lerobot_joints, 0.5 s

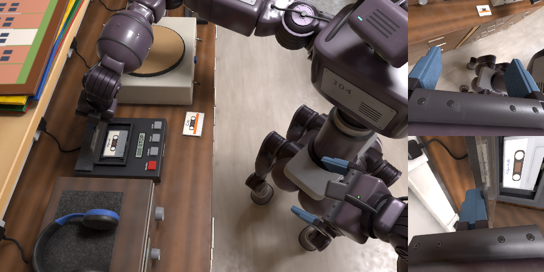R joints 92 88 -78 93 73 -71 -11, 728 -487 172, 31 -29 -90, -64 64 -43, 0. L joints 74 50 -10 120 -73 85 8, 554 90 380, -5 -81 -58, -94 -17 31, 94. Torso joints 154. Camera 853 118 892, -38 -41 -83, -73 68 0
{"right_j1.pos": 92.5, "right_j2.pos": 87.5, "right_j3.pos": -77.7, "right_j4.pos": 93.3, "right_j5.pos": 72.9, "right_j6.pos": -70.9, "right_j7.pos": -11.5, "right_grip.pos": 0, "left_j1.pos": 73.9, "left_j2.pos": 49.9, "left_j3.pos": -10.4, "left_j4.pos": 119.8, "left_j5.pos": -72.9, "left_j6.pos": 84.6, "left_j7.pos": 8.3, "left_grip.pos": 100, "t1.pos": 154.4}

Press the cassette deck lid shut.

{"right_j1.pos": 89.8, "right_j2.pos": 88.9, "right_j3.pos": -79.1, "right_j4.pos": 105.1, "right_j5.pos": 68.0, "right_j6.pos": -70.7, "right_j7.pos": 0.0, "right_grip.pos": 0, "left_j1.pos": 73.8, "left_j2.pos": 49.8, "left_j3.pos": -10.5, "left_j4.pos": 119.7, "left_j5.pos": -72.9, "left_j6.pos": 84.6, "left_j7.pos": 8.3, "left_grip.pos": 100, "t1.pos": 154.4}
